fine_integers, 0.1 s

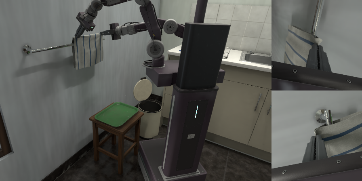R 457 465 1094, 68 70 -22, -16 -16 -98, 2. L 288 639 1100, 46 46 -76, 53 54 65, 2. Camera -995 601 1296, 87 -25 -41, -25 -97 5
45684,46489,109369,-16922,6902,-5467,173,28827,63857,110039,10361,25153,9322,195

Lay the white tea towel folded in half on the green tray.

44787,45518,113046,-17156,7076,-5465,0,27748,62944,113644,10364,25164,9290,0
